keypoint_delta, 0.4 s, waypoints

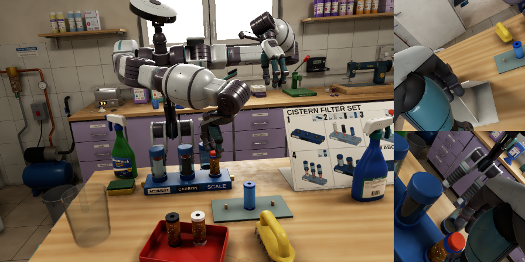R 37 379 945, 3 99 10, -44 -8 90, 46, tips 22 24 153, 30 90 155, 6 91 155. L 289 170 1112, 0 100 -1, -28 0 96, 46, tips 21 -25 153, 30 -91 155, 5 -92 154. Base. Camera 522, -2 31 95, 100 7 0

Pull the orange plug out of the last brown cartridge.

R501507501496500507503501491t500503500i500499500m500497500 L500500501499500504502500495t500500500 B500500500
